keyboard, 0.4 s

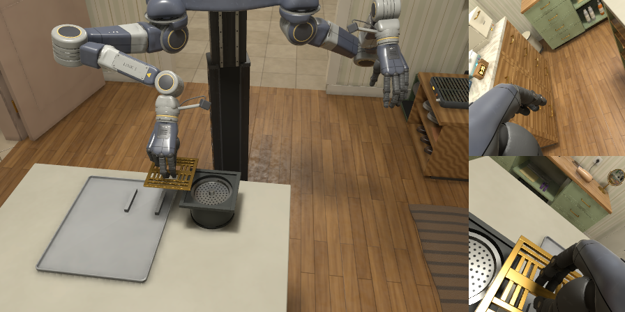R -180 750 824, 0 100 -5, -14 -5 -99, 9, tips 15 35 125, 24 58 126, 6 59 125, -10 42 56, -22 42 51. L 426 625 1022, 0 100 0, -13 0 99, 96, tips 15 12 123, 21 -106 124, 4 -106 125, -13 -107 122, -28 -104 102. Base. Camera 904, -1 65 76, 100 1 0

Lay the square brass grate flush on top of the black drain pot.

R> d84 f13 s14 x9
